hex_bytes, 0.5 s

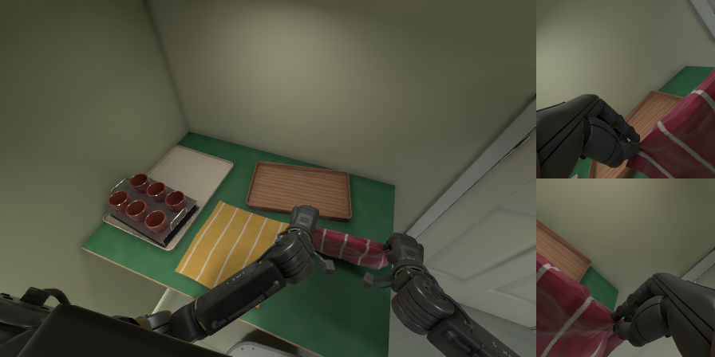R 301 561 244, 14 92 37, 33 -40 86, 0, tips 12 29 104, 21 37 104, 4 40 103, -8 36 47, -18 35 43. L 111 560 314, 14 92 38, -32 40 -86, 0, tips 14 -30 104, 21 -37 104, 5 -34 104, -8 -36 47, -18 -35 43. Base. Head 14 50. Camera 684, 0 77 64, 100 0 0

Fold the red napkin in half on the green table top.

7F93C49389CD80B804FFF8008008008008008008008008008008008008008008007FCC3B93863D7FE7FDFF1800800800800800800800800800800800800800800800800800800800800
